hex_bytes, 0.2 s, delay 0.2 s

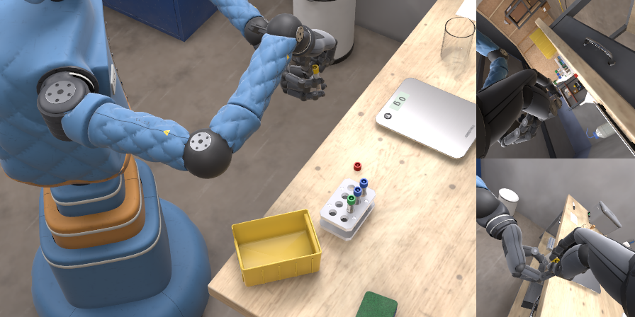R 76 1267 1252, 1 100 0, 68 0 73, 5, tips 18 37 123, 24 57 124, 6 60 124, -14 43 56. L 95 1328 1258, 92 -1 -38, 38 0 92, 0, tips 22 -47 119, 25 -65 123, 6 -34 90, -14 -64 120. Camera 1409, -6 78 62, 100 7 0

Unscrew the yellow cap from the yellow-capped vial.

8057FA8027FB7FD7D6FFF7FE7E78128008008008008008008008008008078047FC800800800FF48008008008008008008007CF817800800800
